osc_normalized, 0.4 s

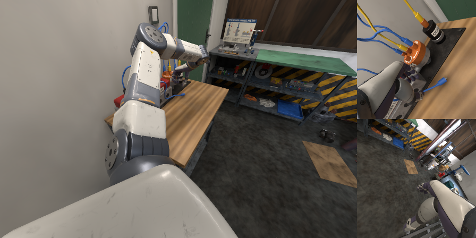R 574 -116 138, 0 0 -100, 100 0 0, 96, tips 15 -12 123, 21 106 124, 4 106 125, -13 107 122, -28 104 102. L 419 728 116, -27 -1 -96, 26 -96 -6, 36, tips 15 -21 124, 21 -72 125, 4 -72 125, -13 -72 121, -28 -74 109. Base. Head 64 43. Camera 86 74 482, 32 65 -69, 90 -44 0

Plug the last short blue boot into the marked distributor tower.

[0.000, 0.000, 0.000, 0.000, 0.000, 0.000, -1.00, 0.000, 0.000, 0.000, 0.000, 0.000, 0.000, 0.000, 0.000, 0.000, 0.000, 0.000, 0.000, 0.000, 0.000, 0.000, 0.167, 0.084, -0.180, -0.031, -0.204, 0.126, 0.26, 0.000, 0.000, 0.000, 0.000, 0.000, 0.000, 0.000, 0.000, 0.000, 0.000, 0.000, 0.000, 0.000, 0.000, 0.000, 0.000, 0.000, 0.000, 0.000, 0.000]
